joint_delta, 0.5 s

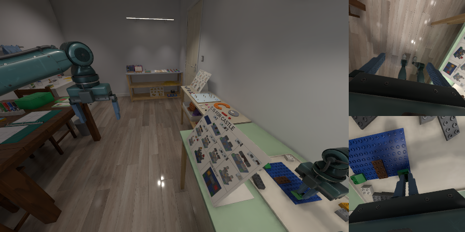R joints 100 107 -118 102 -97 72 87, 260 -568 69, 0 -1 -100, -100 1 0, 9. L joints 108 31 -90 74 103 -103 44, 533 184 345, 0 0 -100, 0 -100 0, 110. Torso joints 398. Base. Camera 118 -17 570, 85 -16 -51, -19 -98 0

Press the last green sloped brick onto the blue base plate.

R490496481491500470523492 B500500500
